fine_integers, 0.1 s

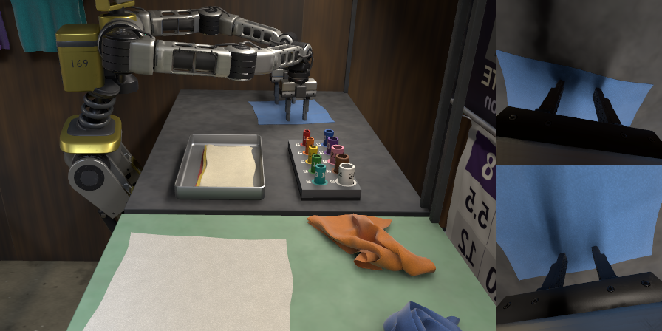R 573 -51 13, 0 0 -100, 100 -9 0, 44. L 590 131 13, 0 0 -100, 100 -9 0, 51. Base. Camera 93 -1430 507, 21 88 -42, 98 -22 1
57320,-5125,1337,23155,21206,55,4388,58993,13117,1341,23194,21152,61,5109,0,0,0

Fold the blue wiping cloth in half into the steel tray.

57304,-5123,946,23164,21213,26,4409,58948,13138,944,23246,21131,28,4394,-8,-3,-1
